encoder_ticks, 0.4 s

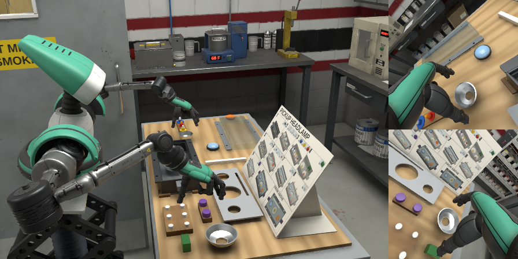R joints 65 100 -40 128 85 -67 33, 441 -352 156, 1 0 -100, 100 2 1, 96, tips 15 -12 123, 24 105 124, 6 106 125, -10 40 66, -22 39 60. L joints 57 86 -40 122 70 -68 38, 490 338 98, 0 0 -100, -100 -1 0, 94, tips 15 8 124, 24 -101 126, 6 -101 125, -10 -40 66, -22 -39 59. Torso joints 208. Base. Camera 293 -1270 773, 14 91 -40, 99 -16 -3
2789,3190,1597,3502,3016,1291,2420,96,15,-12,123,24,105,124,6,106,125,-10,40,66,-22,39,60,2699,3032,1598,3436,2844,1275,2483,94,15,8,124,24,-101,126,6,-101,125,-10,-40,66,-22,-39,59,208,0,0,2048

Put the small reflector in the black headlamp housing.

2788,3189,1597,3501,3016,1290,2421,96,15,-12,123,23,106,124,6,106,125,-10,40,66,-22,39,60,2678,3028,1581,3438,2814,1302,2498,85,15,3,124,24,-95,126,6,-96,125,-10,-40,66,-21,-39,60,208,0,0,2048
